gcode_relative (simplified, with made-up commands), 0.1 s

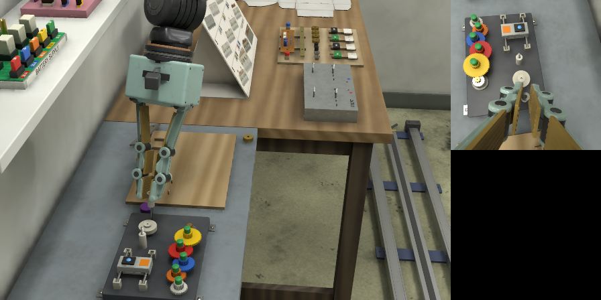R 781 -46 91, 11 41 -90, 97 -26 0, 12. Base. Camera 542 870 759, 9 -84 -53, -99 -10 0

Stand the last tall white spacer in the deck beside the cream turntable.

G91 G1 X0.0 Y0.0 Z-2.6 A0.0 B0.0 C0.0 S0.1
